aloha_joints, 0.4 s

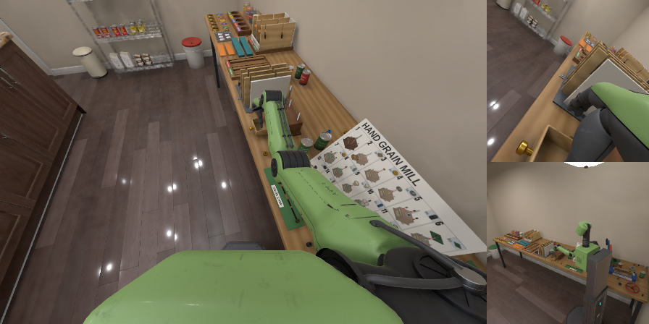R joints 50 -7 47 -55 -11, 748 -74 92, 9 -3 -99, 97 23 9, 96, tips 15 -13 123, 24 105 124, 6 105 125, -10 41 60. Torso joints 782. Base. Head 0 58. Camera 119 -1 663, 53 0 -85, 0 -100 0
[0.874, -0.115, 0.819, -0.967, -0.190, 1.00, 0.015, -0.013, 0.123, 0.024, 0.105, 0.124, 0.006, 0.105, 0.125, -0.010, 0.041, 0.060, 0.782, 0.000, 0.000, 0.000, 0.000, 1.011]

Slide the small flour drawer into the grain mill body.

[0.814, -0.191, 0.836, -0.710, -0.158, 1.00, 0.015, -0.013, 0.123, 0.024, 0.105, 0.124, 0.007, 0.107, 0.125, -0.010, 0.040, 0.065, 0.782, 0.000, 0.000, 0.000, 0.000, 1.011]
